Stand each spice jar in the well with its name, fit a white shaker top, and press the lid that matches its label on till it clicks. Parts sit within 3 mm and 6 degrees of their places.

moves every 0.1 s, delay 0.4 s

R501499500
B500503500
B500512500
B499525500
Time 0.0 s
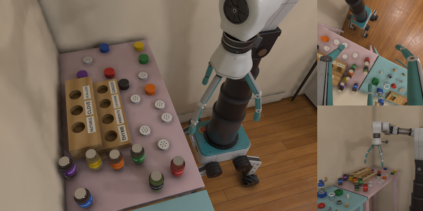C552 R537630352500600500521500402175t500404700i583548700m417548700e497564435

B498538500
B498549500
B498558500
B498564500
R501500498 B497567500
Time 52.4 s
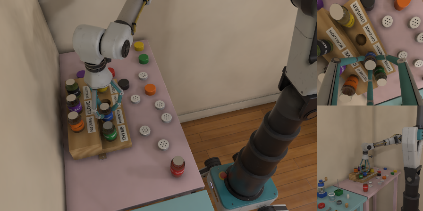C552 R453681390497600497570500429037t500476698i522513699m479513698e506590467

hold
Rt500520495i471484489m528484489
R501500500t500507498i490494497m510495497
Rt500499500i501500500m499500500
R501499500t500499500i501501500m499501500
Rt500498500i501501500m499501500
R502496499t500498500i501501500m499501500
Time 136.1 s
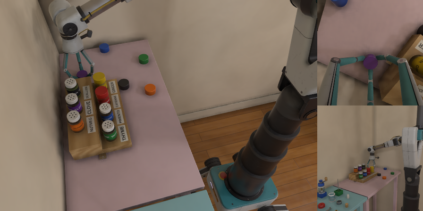C552 R418696451500600500524500403038t500476697i522514698m478515699e507595465

R502456495500498500500e500480509
R503442492500496500500e500473511
R504434485500493499500e501470509
R506433479500490499500e498471505
R507437468499488499500
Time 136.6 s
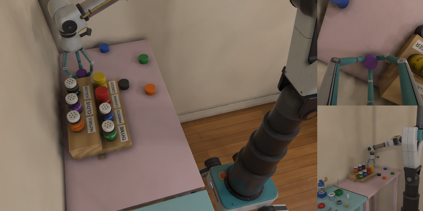C552 R418691451500600500525500403038t500476697i522514698m478515699e507592467

R508442460499486499500
R509451450499485499500
R510461443499483499500
R511472436499483499500e487490476
R512481432499483499500e487494473
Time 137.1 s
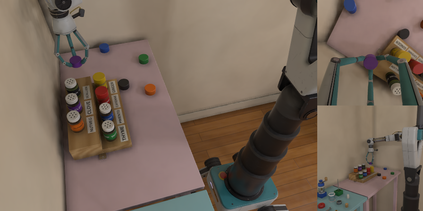C552 R420666441500600499537499407038t500476697i522514698m478515699e507581471

R512487430498484499500e486495469
R512492430498485499500e487498467
R511497433498487499500
R511502439499488499500
R509508454499491500500
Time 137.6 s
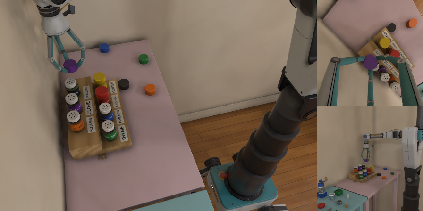C552 R423655417502600498557497418038t500476697i522514698m478515699e503577463

R506511469499494500500
R504509484
R502505493
hold
hold
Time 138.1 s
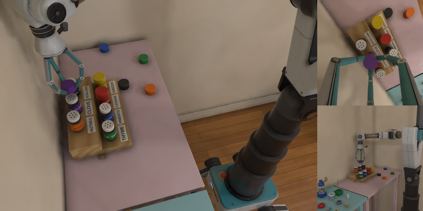C552 R426656395503600497569496428038t500476697i522514698m478515699e499578451

Rt500540484i445469467m554464466
hold
R502502500501500500500
R502507499i447468468m555466467
R502513499502500500500
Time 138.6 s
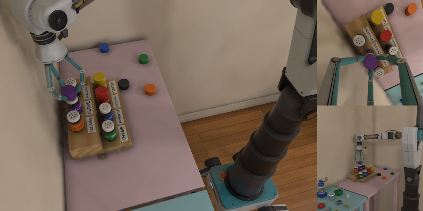C552 R426658393503600496570495429038t500476697i522514698m478515699e499579450

R501515499
R502516499
R502516499
R502515499
R501514499i448467469
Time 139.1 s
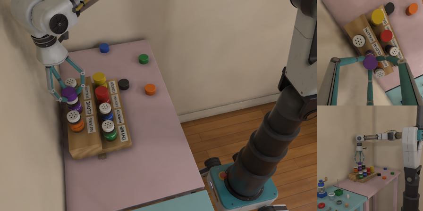C552 R426661393503600498570496429038t500476697i520515698m477514699e498580449

R501514500
R502517500e500508496
R502519500e500508496
R502519500t500542482m555467468e501506498
hold
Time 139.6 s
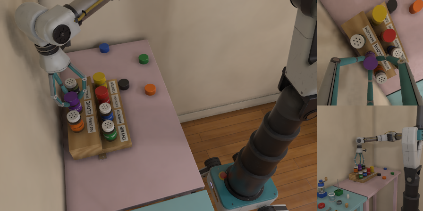C552 R426666393503600498570496429038t500476697i521514698m477514699e498583449

hold
hold
hold
R502508500t500522493i471482489m530482489
R502500500t500499500i500500501m500500501
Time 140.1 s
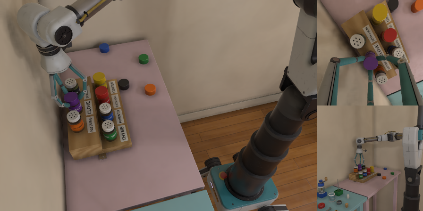C552 R426667393502600497570497428038t500476696i521515698m477515698e498583448

R502498500i501500500
R503497500t500499500i501500500m499500500
R503496500t500499500i501500500m499500500
R503493500t500498500i501501500m499501499
R503484499t500493501i506502500m495502499
R504475501t500491502i506502501m495502500
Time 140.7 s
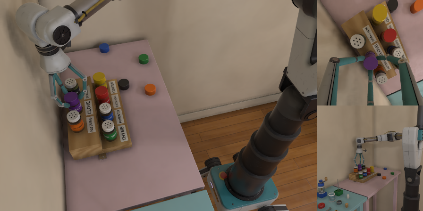C552 R426667393503600498570496429043t500474697i523516698m476516699e498583448

R511472512t500494502i505501501
R520476526
R530488542t500499501i501500500e518494552
R537499553i501500500e525498562
R541509558500500501500e531501565
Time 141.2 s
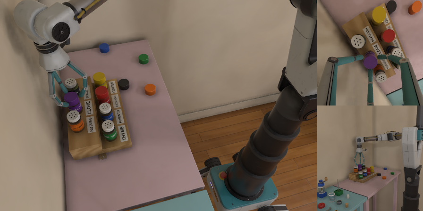C552 R426662394503600498570496429056t500466698i529518699m470518699e499580451

R543515560e534503563
R543518559
R543521559501500500500
R542522558
R542523558501500500500
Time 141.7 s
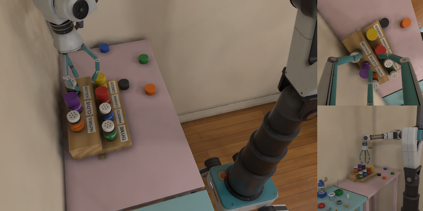C552 R438660411502600498570497429059t500464699i531518699m470518699e509578474

R542523558
R542523559501500501500
R542524559
R541524558
R541525558
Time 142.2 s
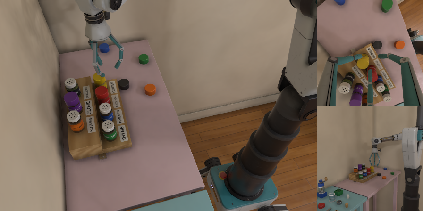C552 R455669435501600499570498429059t500464699i531518699m470518699e526581495

R541525557501500500500
R539525555
R536523551501500501500
R530520541
R522516530
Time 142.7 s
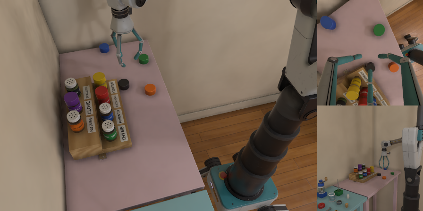C552 R471679458501600499570499429059t500464699i531518699m470518699e546581509

R513509516
R506504507
hold
hold
hold
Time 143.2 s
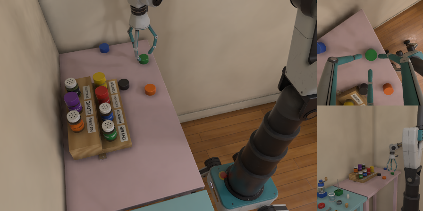C552 R483688476500600500570500429059t500464699i531518699m470518699e560580515

R501505499
R500512498
R500518498
R500519499t500503500i498499500m502498500
R501515499t500508500i493496500m506496500
R501509499t500512500i490494500m510494500
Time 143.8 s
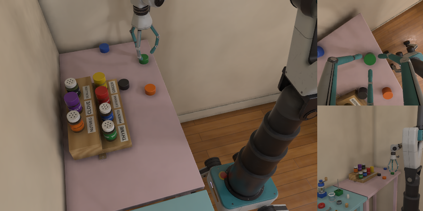C552 R484689477500600500570500429059t500464699i531518699m470518699e559580515

R501504499t500506499i493496499m507496499
Rt500519494i476486492m525486492
Rt500535486i456475479m544474479
Rt500545480i445469468m555468468
Rt500543481i445469468
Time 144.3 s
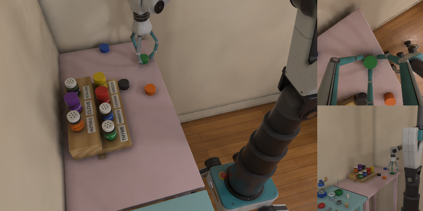C552 R484696477500600500570500429043t500473700i524514700m476514699e557581514

Rt500541482i445468468m555468468
R501494496t500540483
R500485490e498495500
R496475477500500500500
R492467460
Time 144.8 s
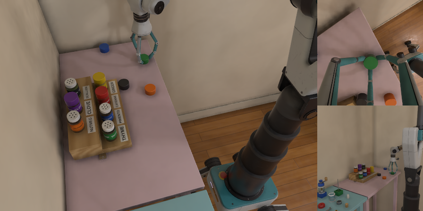C552 R484696477500600500570500429038t500477697i523514699m477514699e557582514

R489466445
R486468436500500499500
R485472432
R485474430499500499500
R485476429e457503473
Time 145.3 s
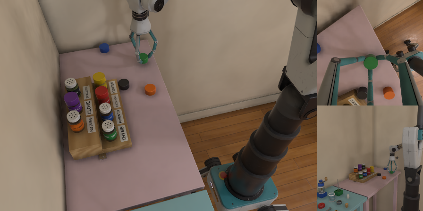C552 R482689469500600500570500428038t500477697i523514699m477514699e554580512

R485478429i444468467m556468467e456501470
R485480428499500499500
R484481429499500499500
R485481428
R485482428
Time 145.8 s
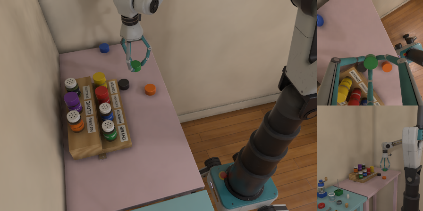C552 R475679443501600500570499428038t500477697i523514699m477514699e537582503

R485483428499500500500e459499453
R485484428t500539484i444469467
R485484428499500500500
R485486427
R485488429499500500500
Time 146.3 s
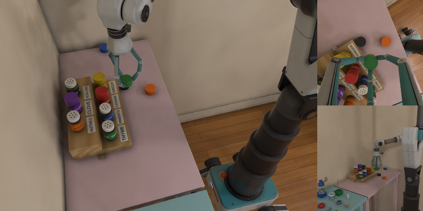C552 R468672415502600499570498428038t500477697i523514699m477514699e518583486

R486491431e473499444
R488496441499500500500
R491502456
R495505473
R499505486m557469466
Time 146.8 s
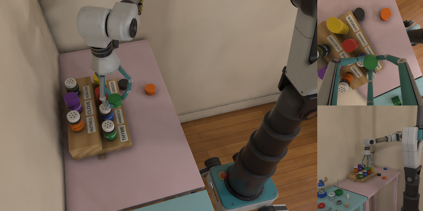C552 R461667387503600498570497429038t500477697i522514699m477514699e504583464

hold
hold
hold
Rt500538485i443469466
R501499500
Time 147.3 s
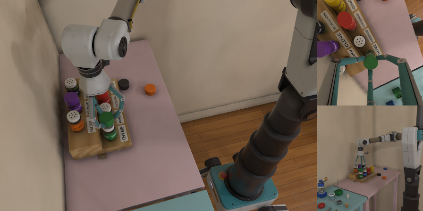C552 R457668372503600497570496429038t500477697i523514699m478514699e500583454

R501504500
R500509500
R500514500
R500515500
R501514499
R502513499
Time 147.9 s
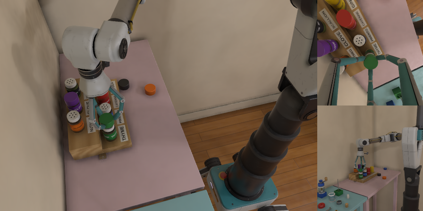C552 R457669372503600497570496429038t500477697i523514699m478514699e500584454

R502510499500500500500i443470466
R501508499
hold
hold
hold
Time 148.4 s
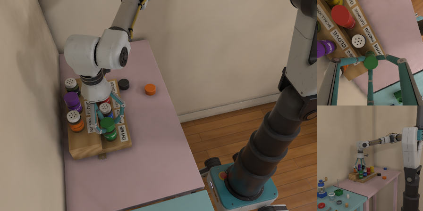C552 R457675372503600497570496429038t500477697i523514699m478514699e500587453

R502505499
R502510500
R502515500
R502519500t500537486i443471467m557469466
Rt500541482i446468469m554467469
R502518500
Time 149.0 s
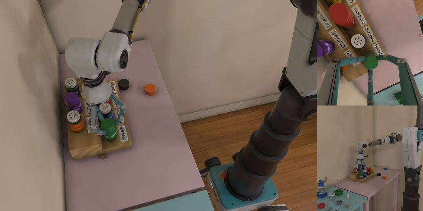C552 R457676372503600497570496429038t500477697i523514698m478514698e500588453

hold
hold
R502507500t500521493i470482489m529482489
R502499500t500500501i499500500m500500501
R502496499t500499500i500501500m499500500
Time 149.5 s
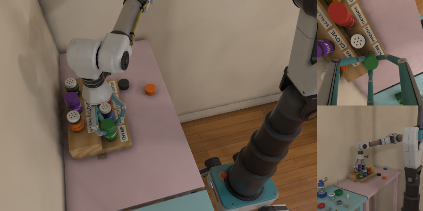C552 R457677372502600497570496429038t500478696i523514698m478515698e500589453

R502496499t500498500i501501500m499500500
R503496499t500498500i501500500m499500500
R503494499t500498500i501500500m499501500
R503486499t500492501i505502500m495502500e499491501
R503477501t500492502m495502500
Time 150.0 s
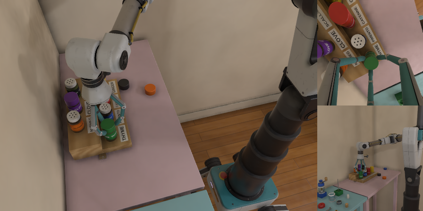C552 R457677372503600497570496429043t500476697i525516699m476516699e500589453

R506472508t500493503i504502501m495501501
R511472517t500497502
R520483532t500498501
R528494545501500500500
R532506553
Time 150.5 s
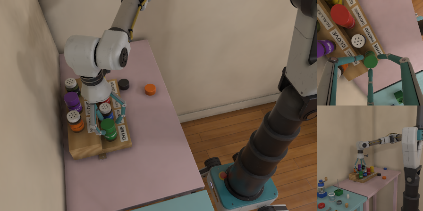C552 R457672372503600497570496429055t500467698i530518699m471518699e500585454

R534514556501500500500
R534519556501500501500e531503552
R534522555
R534522554501500501500
R534523554
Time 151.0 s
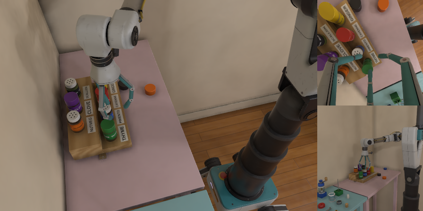C552 R466668387502600497570497428059t500464700i531518700m469518700e508584472

R534524554501500501500
R533525554
R531524550502500501500
R528523545
R523520535
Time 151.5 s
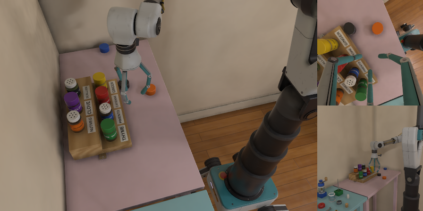C552 R479677409501600498570498428059t500464700i531518700m469518700e523586491

R516515524
R510509514
hold
hold
hold
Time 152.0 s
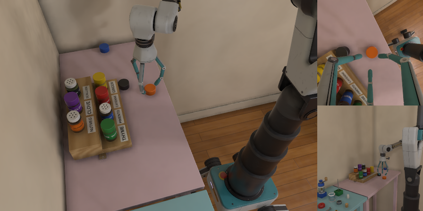C552 R490687428500600500570500428059t500464700i531518700m469518700e536587502

R501499499
hold
R500503499
R500509498
R500515498
R501518498
R501516499t500506500i495497500m505497500
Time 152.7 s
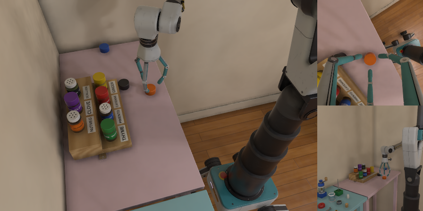C552 R492689430500600500570500428059t500464700i531518700m469518700e538587503

R501512499t500511500i490494500m510494500
R501507499t500502500i499499500m501499500
Rt500512497i484491496m516491496
Rt500528490i465480485m535480485
Rt500544481i447470471m553470471
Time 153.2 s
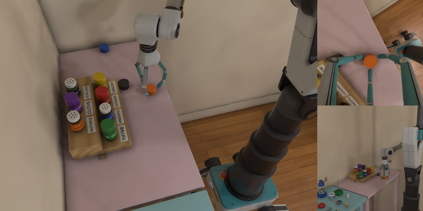C552 R491695430500600500570500428048t500470700i527516700m473515700e536589502

Rt500545480i444468467m556468467
Rt500543482
R501497499t500541483i444466467m556467467
R499490497
R494480493i444467467e497490500
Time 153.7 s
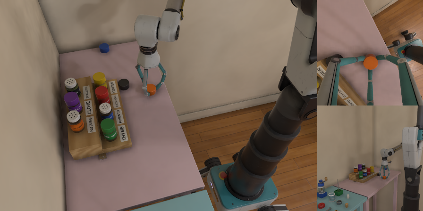C552 R491696430500600500570500428038t500477697i523514699m477514699e536590502

R484468483
R474461474
R466459465500500499500
R461461461
R458463459499500499500
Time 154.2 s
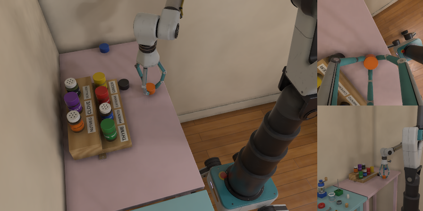C552 R489692428500600500570500428038t500477697i523514699m477514699e535588501

R457465457
R456467457
R456469456499500500500e465490457
R455470456
R455471456499500499500
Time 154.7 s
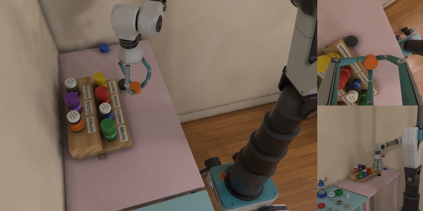C552 R474677414501600499570499428038t500477697i523514699m477514699e521585490

R455472455i443468466m557468466
R454473455499500500500
R454475455
R455476455499500500500e477492442
R457479457e480491441
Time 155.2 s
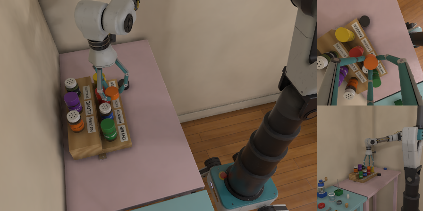C552 R455666397503600498570497428038t500477697i523514699m477514699e508581472

R460484460t500540484
R469493469
R479500478
R489503488
hold
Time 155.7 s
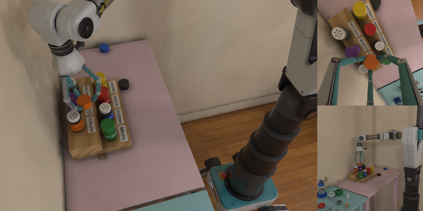C552 R437658380504600497570495429038t500477697i523514699m478514699e498578449

hold
hold
hold
R502504500
R502510500
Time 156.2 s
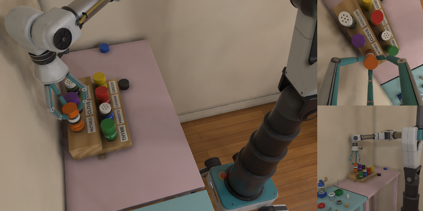C552 R431658375503600497570496429038t500477697i523514699m478514699e496579440

R502515500501500499500
R502516500i442469466m558469466
R502516499
R502516499500500500500
R502515499
R501514499
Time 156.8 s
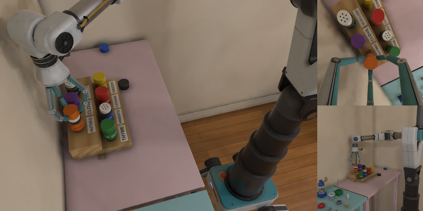C552 R431662375504600498570496429038t500477697i523514699m478514699e496581439

R501515499
R502518499t500539485i443469466
R502518499
R502517500t500542482i445467468m554467468
R502517500
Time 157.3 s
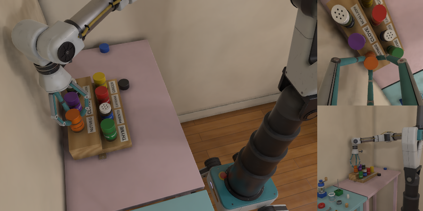C552 R431667375503600497570496429038t500477697i523515698m478515698e496583438

hold
hold
R502507499t500522493i470482489m530482489
R502499499t500499500i500500501m500500501e499495500
R502497499
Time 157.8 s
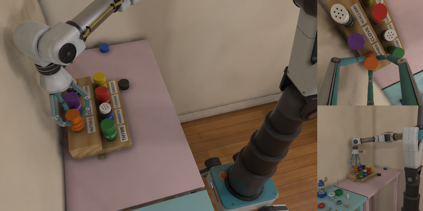C552 R431667375503600497570496429038t500478696i523514698m478514698e496584438

R503496500t500499500i501500500m499500500
R503496500t500499500i500500499m499500499
R503493500t500498500i501501499m498501499
R502485499t500492501i505503500m495503500
R503476501t500491502i505502501m494502501
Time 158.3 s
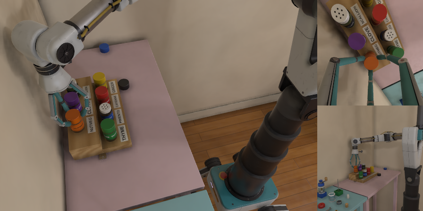C552 R431667375504600497570495429043t500475697i525516699m476516699e496583438

R508471511t500493502m496501501
R514472524
R522483541t500499501
R528494553t500499501
R531505560501500501500e521499565
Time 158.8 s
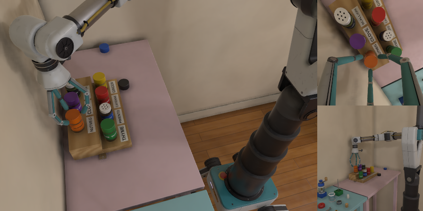C552 R431661375504600498570496429057t500466698i530518699m470518699e496580440

R533511562
R533515562
R533518561
R533520561501500500500
R533522560501500501500
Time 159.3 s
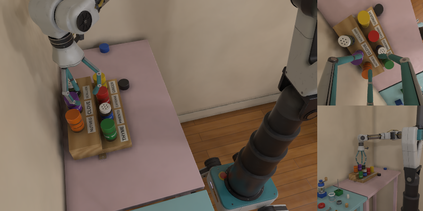C552 R441659395502600498570497429058t500464700i531518699m469518699e503578463

R532523560
R532525559
R531528559501500501500e540505542
R530531557e538503537
R528534551
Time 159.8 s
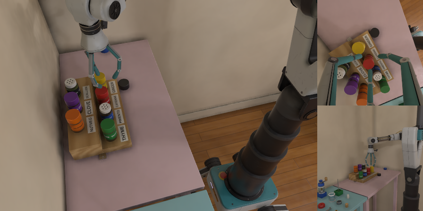C552 R454667420501600499570498429058t500464700i531518699m469518699e517581485

R524537543
R517534530
R510528518
R505517508
R503508503
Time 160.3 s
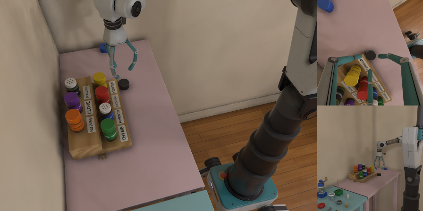C552 R465680441500600499570499429058t500464700i531518699m469518699e532583500

hold
hold
hold
hold
R501505499
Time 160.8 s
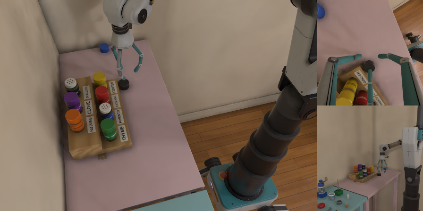C552 R467688446500600500570499429058t500464700i531518699m469518699e535585501

R501511499
R500514499
R500512499
R500507500501500501500
R502503501
R506502503m498500501
